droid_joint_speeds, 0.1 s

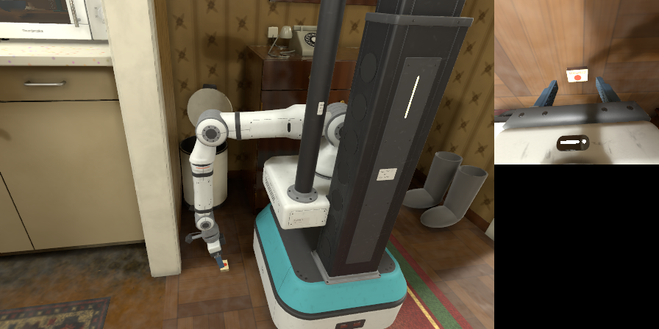R joints -81 88 92 -11 14 0, 128 378 65, 1 -25 -97, 100 5 0, 75. Torso joints 101. Camera -738 451 1010, 85 -17 -50, -17 -98 4

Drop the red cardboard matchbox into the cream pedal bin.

[0.00, 0.10, -0.11, 0.00, 0.00, 0.00, 0.32, 0.022]
